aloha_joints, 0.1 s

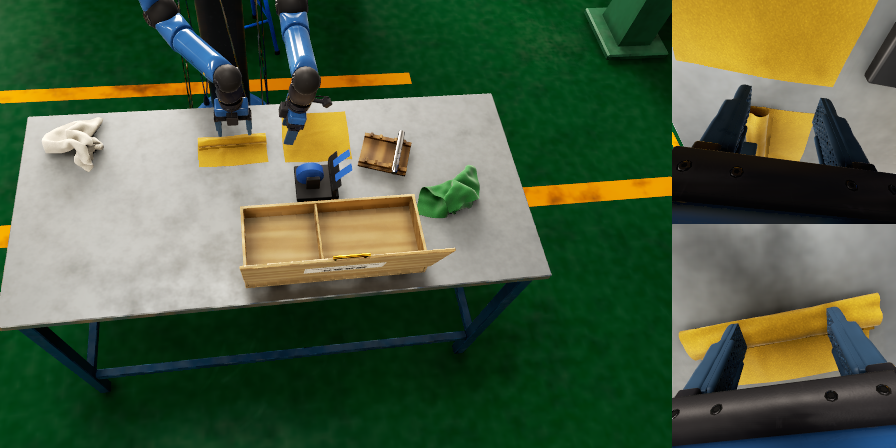R joints -31 10 87 0 -97 35, 438 0 903, 0 0 -100, 6 100 0, 77. L joints -2 9 93 13 -102 -90, 486 157 932, -2 -21 -98, 100 -8 0, 60. Torso joints 812. Base. Camera 1540 1 2312, -46 15 -88, 18 98 8
[-0.027, 0.151, 1.622, 0.218, -1.780, -1.579, 0.63, -0.542, 0.169, 1.526, -0.001, -1.691, 0.606, 0.82, 0.812, 0.000, 0.000, 0.000]

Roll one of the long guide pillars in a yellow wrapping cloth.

[-0.027, 0.150, 1.623, 0.218, -1.781, -1.579, 0.63, -0.544, 0.162, 1.528, -0.001, -1.686, 0.607, 0.82, 0.812, 0.000, 0.000, 0.000]
